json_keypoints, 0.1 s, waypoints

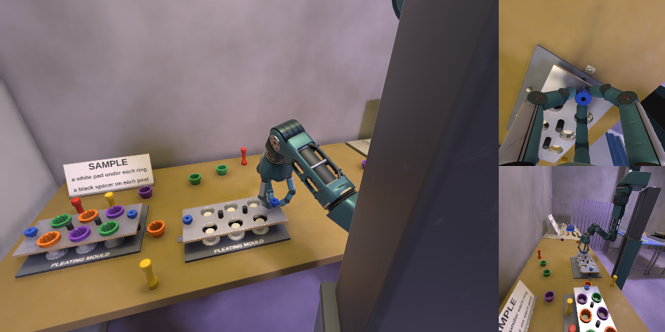R 308 206 77, 0 0 -100, -89 -46 0, 25, tips 0 -20 152, 20 12 152, -17 10 153. Base. Camera -251 159 511, 85 18 -49, 19 -98 -3
{"arm": {"points": [308.2, 206.1, 197.1, 328.6, 216.8, 77.2, 288.4, 196.1, 77.1], "thumb": [0.0, -19.6, 152.4], "index": [20.1, 11.6, 152.5], "middle": [-17.3, 10.0, 152.7]}, "base": [0.0, 0.0, 0.000]}

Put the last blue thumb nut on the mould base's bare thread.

{"arm": {"points": [307.7, 206.1, 198.7, 337.4, 221.1, 78.8, 278.6, 191.8, 78.6], "thumb": [0.0, -31.4, 152.4], "index": [29.2, 16.7, 152.4], "middle": [-27.5, 16.1, 152.7]}, "base": [-0.3, 0.0, 0.000]}
